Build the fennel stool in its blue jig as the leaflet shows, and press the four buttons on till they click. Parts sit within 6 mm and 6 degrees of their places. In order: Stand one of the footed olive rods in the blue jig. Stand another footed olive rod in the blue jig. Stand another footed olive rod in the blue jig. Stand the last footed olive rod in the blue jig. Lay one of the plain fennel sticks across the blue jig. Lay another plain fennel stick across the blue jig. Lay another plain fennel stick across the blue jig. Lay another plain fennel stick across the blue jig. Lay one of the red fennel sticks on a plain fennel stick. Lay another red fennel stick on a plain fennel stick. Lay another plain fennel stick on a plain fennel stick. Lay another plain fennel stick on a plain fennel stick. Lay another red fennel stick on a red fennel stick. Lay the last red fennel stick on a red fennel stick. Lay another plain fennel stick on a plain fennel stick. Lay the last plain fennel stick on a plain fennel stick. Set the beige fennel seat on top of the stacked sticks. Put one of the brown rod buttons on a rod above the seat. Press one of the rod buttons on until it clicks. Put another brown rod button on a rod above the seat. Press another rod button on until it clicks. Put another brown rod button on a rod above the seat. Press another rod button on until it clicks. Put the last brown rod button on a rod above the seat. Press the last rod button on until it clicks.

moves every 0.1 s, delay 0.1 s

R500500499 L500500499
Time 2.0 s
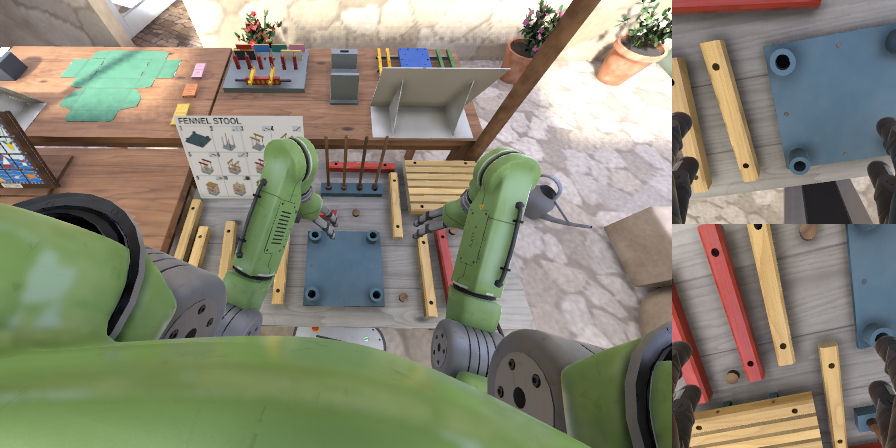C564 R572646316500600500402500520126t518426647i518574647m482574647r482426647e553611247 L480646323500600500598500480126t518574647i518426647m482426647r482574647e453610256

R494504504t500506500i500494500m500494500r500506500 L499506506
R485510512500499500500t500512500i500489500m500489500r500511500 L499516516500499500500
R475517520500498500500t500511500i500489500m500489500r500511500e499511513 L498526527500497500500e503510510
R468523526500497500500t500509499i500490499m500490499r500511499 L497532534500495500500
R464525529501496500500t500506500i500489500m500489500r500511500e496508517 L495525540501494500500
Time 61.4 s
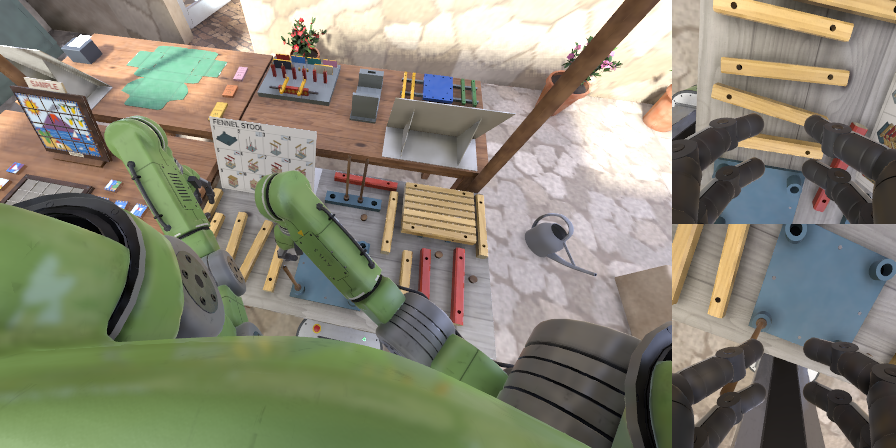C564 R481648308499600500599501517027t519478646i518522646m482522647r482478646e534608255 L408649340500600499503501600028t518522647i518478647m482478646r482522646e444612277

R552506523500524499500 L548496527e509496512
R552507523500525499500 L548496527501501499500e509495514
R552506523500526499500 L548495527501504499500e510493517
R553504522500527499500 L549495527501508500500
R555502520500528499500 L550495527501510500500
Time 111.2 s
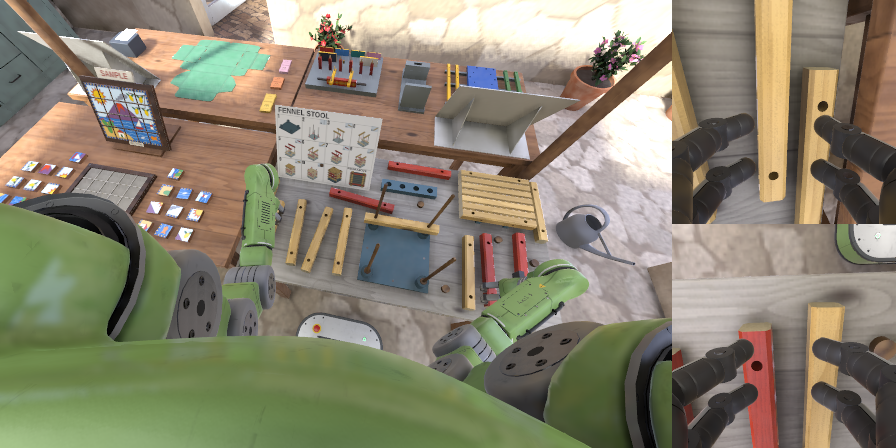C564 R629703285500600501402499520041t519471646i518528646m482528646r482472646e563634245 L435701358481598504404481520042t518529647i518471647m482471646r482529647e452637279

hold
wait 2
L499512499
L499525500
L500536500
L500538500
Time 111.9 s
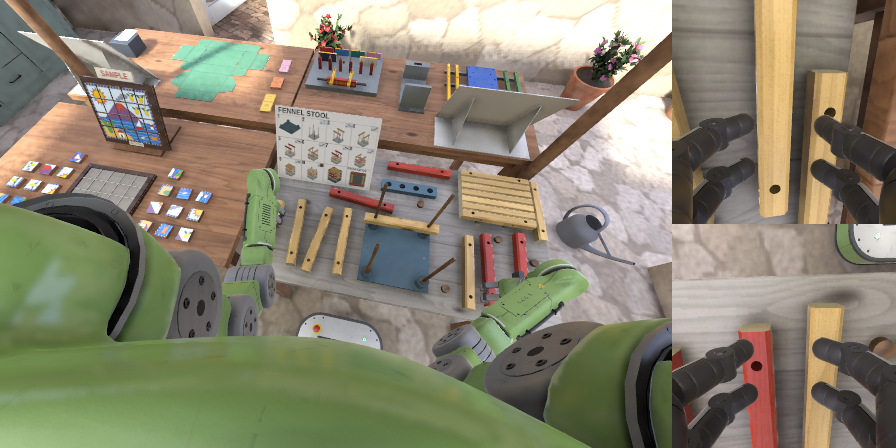C564 R628702285500600501402499520041t519471646i518528646m482528646r482472646e563634245 L435706359481598504404481520042t518529647i518471647m482471646r482529647e452637280

L500532499
L500522499
L500511498
hold
hold
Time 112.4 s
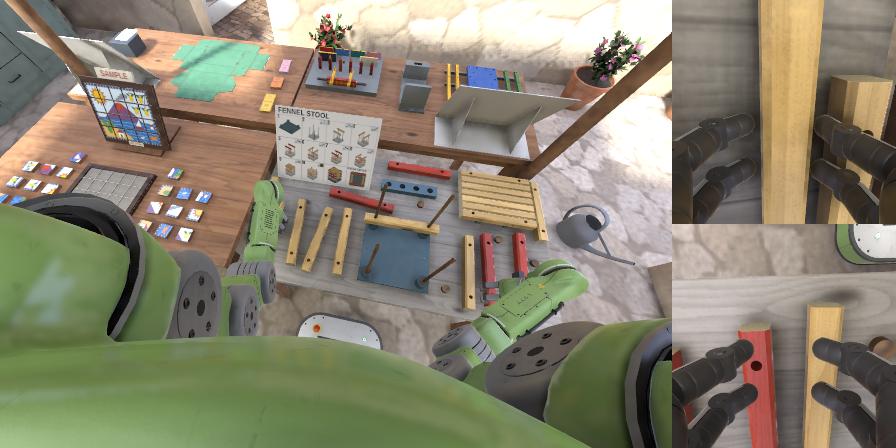C564 R628702285500600501402499520041t519471646i518528646m482528646r482472646e563634244 L435720359481598504404480520042t518529647i518471647m482471646r482529647e452638282

hold
Lt500496500i500504500m500502500r500497500
Lt500494500i500506500m500505500r500495500
Lt500494500
Lt500499500i500506500m500505500r500495500
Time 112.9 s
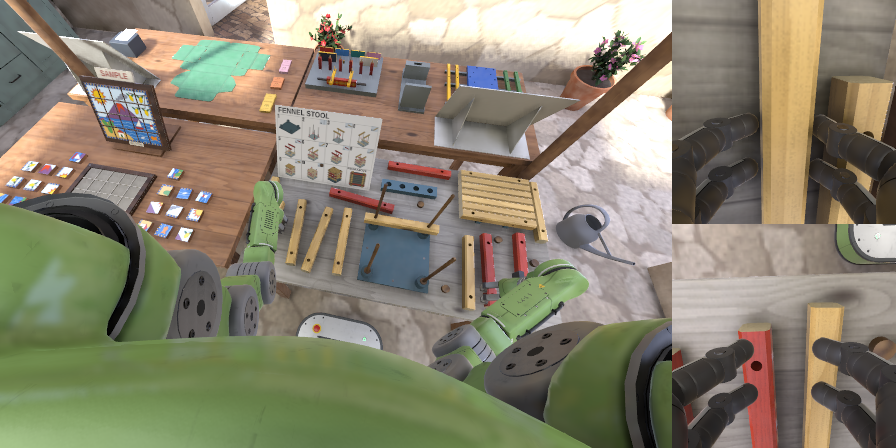C564 R628702285500600501402499520041t519471646i518528646m482528646r482472646e563634245 L435720358481598504404481520034t518525647i518475647m482474646r482526647e452638282

Li500501499m500505500r500495500
Lt500498499i500502499m500501500r500499500
Lt500484495i500520493m500517494r500482494
Lt500472488i500536483m500534484r500465483
Lt500466482i500546472m500545473r500455473
Lr500457475
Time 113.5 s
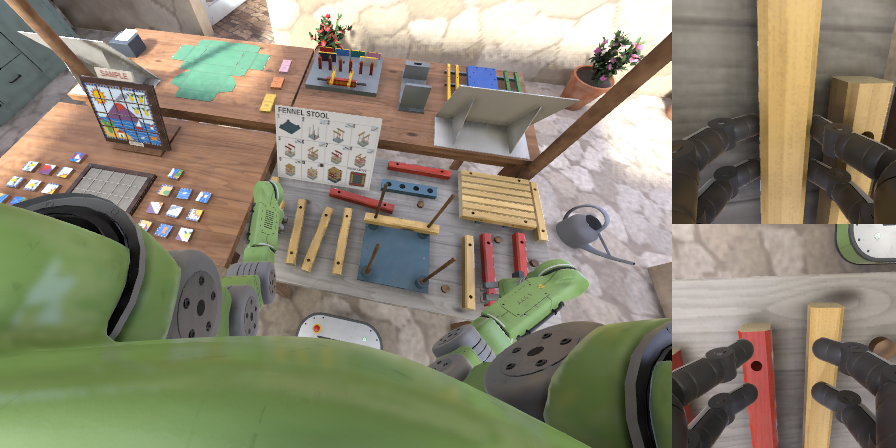C564 R628702285500600501402499520041t519471646i518528646m482528646r482472646e563634245 L435720358481598504404481520028t518521646i518477646m482477646r482521646e452638282

Lt500469484r500459476
Li500547472
L499498500
L499491500
L500480499500501500500
L503466498500505500500
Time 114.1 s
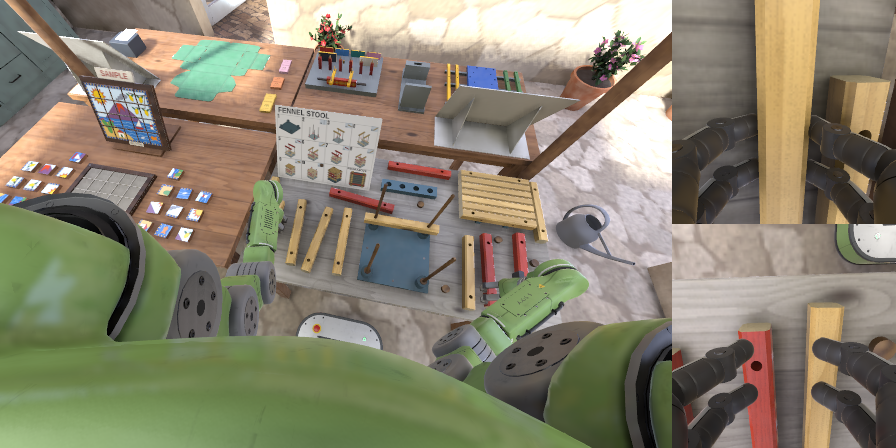C564 R628702285500600501402499520041t519471646i518528646m482528646r482472646e563634245 L435719359481598504404481520027t518520645i518477646m482477646r482520645e452638281

L506454498500508500500
L511448497500510500500
L517448495499512500500
L525451493499513500500
L530455492499513500500
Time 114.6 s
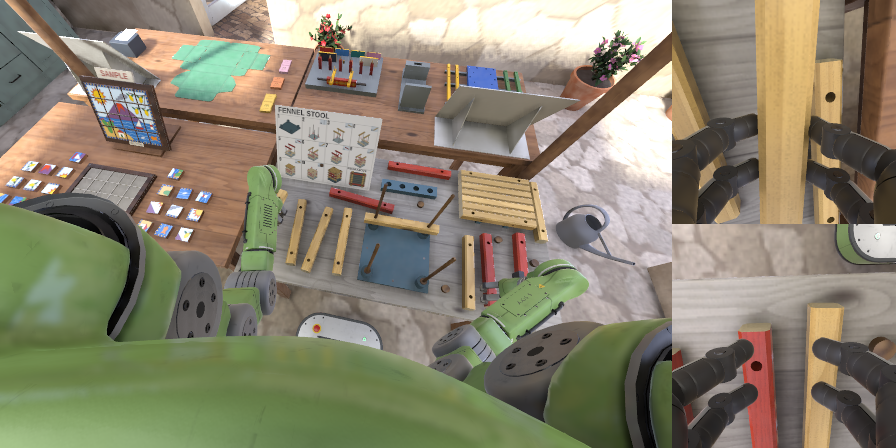C564 R628702285500600501402499520041t519471646i518528646m482528646r482472646e563634245 L439699358482598507407480531027t518520645i518477646m482477646r482520645e453637276

L536459491499515500500
L540462490499516500500
L543466489499516500500
L545469488499516500500
L546471486499517499500
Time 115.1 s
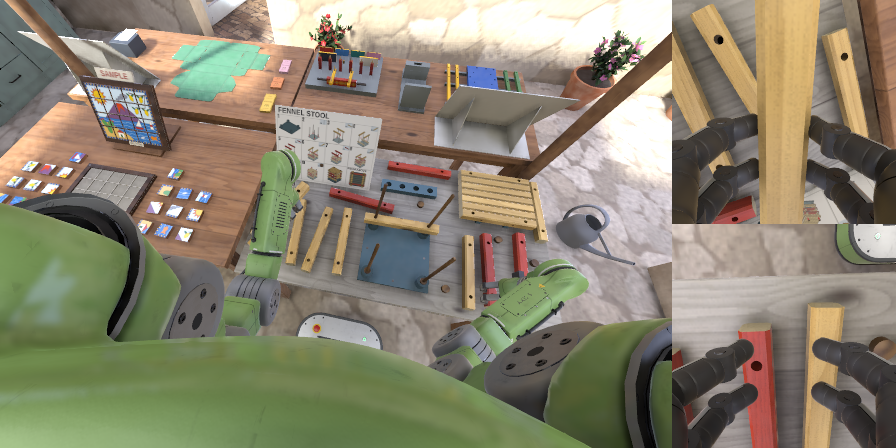C564 R628702285500600501402499520041t519471646i518528646m482528646r482472646e563634245 L459675353484598512420480557027t518520645i518477646m482477646r482520645e456633272

L546473486499517499500
L546473485499518500500
L546473484499518500500
L547475482499518499500
L546476481499518499500
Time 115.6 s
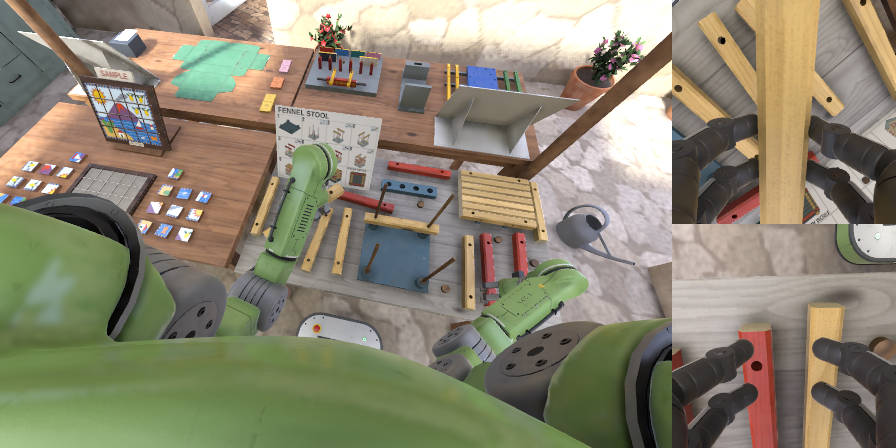C564 R628703285500600501402499520041t519471646i518528646m482528646r482472646e563634245 L483661346488598516441480578027t518520645i518477646m482477646r482520645e460627271

Re500501500 L546476480500518499500e510481500
Re500502500 L546477479500518499500e510477499
L546478477500517500500
L546480476499517500500
L546482475499517499500
